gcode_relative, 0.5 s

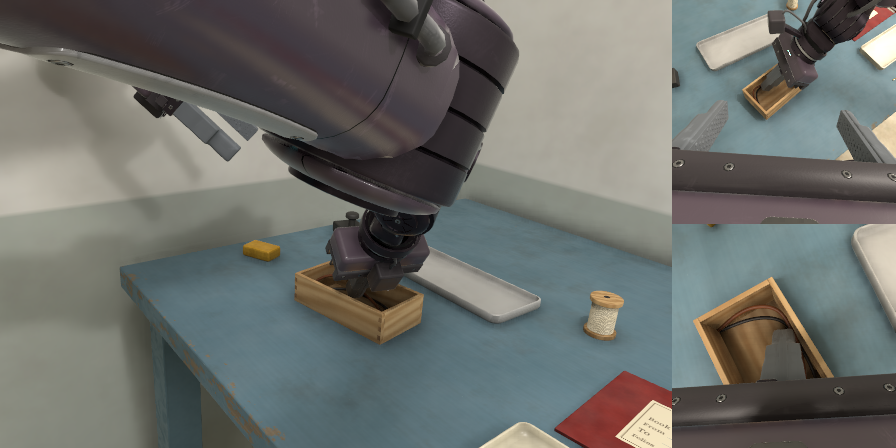R 609 218 21, 18 59 -79, 96 -29 0, 0. L 469 282 221, 59 -46 -67, -62 -79 0, 110. Camera 170 -306 345, 57 75 -33, 80 -59 5

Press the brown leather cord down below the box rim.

T1 G91 G1 X-6.1 Y-1.1 Z41.3
T2 G91 G1 X0.0 Y-0.1 Z0.0
